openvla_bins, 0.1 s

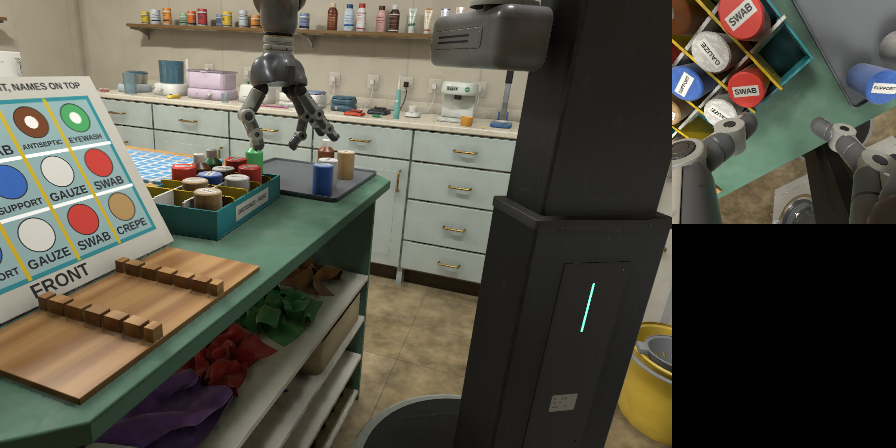R -126 -178 994, -6 94 32, 86 -11 50, 56, tips 0 -40 175, 30 124 157, 0 39 178, -30 123 158. Base. Camera 1109, 5 -94 -33

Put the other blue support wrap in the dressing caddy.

141 125 140 128 128 128 95 128 128 128 128 128 128 128 128 128 128 128 128 128 128 128
